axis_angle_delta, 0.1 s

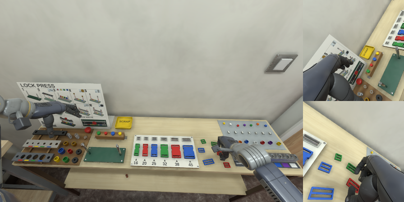R 422 -324 841, 0 0 -100, 99 -15 0, 18, tips 16 24 106, 17 71 108, 6 43 75, -10 40 66, -21 39 60. L 408 366 1045, 0 0 -100, -87 50 0, 96, tips 15 12 123, 21 -106 124, 4 -106 125, -13 -107 122, -28 -104 102. Base. Camera 114 4 1481, 71 3 -70, 5 -100 0

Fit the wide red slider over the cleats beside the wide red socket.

right position: 0.3 -2.0 -1.6; rotation: 0.02 -0.09 -1.00 4.9; thumb: 0.0 0.0 0.0; index: 0.0 0.0 0.0; middle: 0.0 0.0 0.0; ring: 0.0 0.0 0.0; little: 0.0 0.0 -0.1
left position: 0.0 0.0 0.0
base: 0.0 0.0 0.0
